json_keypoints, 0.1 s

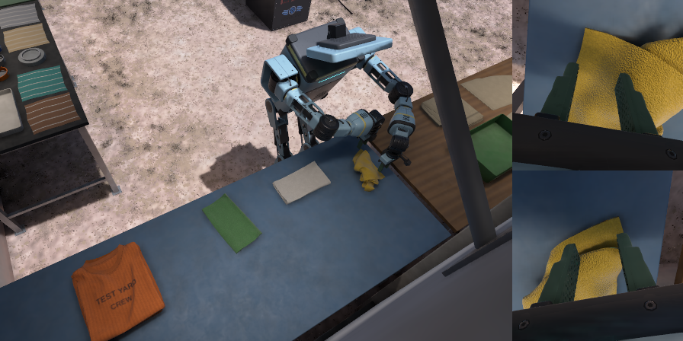R 424 94 872, 0 0 -100, -10 99 0, 38. L 600 86 873, 0 0 -100, 3 -100 0, 38. Base. Camera 1059 -1100 2323, -45 34 -83, 53 85 6
{"right": {"points": [423.8, 94.8, 992.3, 426.8, 65.5, 872.3, 420.7, 123.5, 872.2]}, "left": {"points": [599.6, 85.2, 993.3, 600.8, 56.7, 873.1, 599.3, 114.7, 873.4]}, "base": [0.0, 0.0, 0.000]}

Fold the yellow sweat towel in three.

{"right": {"points": [421.8, 94.8, 964.2, 426.6, 65.7, 844.3, 416.9, 123.2, 844.2]}, "left": {"points": [600.5, 87.3, 966.3, 601.7, 58.8, 846.2, 600.2, 116.7, 846.4]}, "base": [0.0, -0.2, 0.000]}
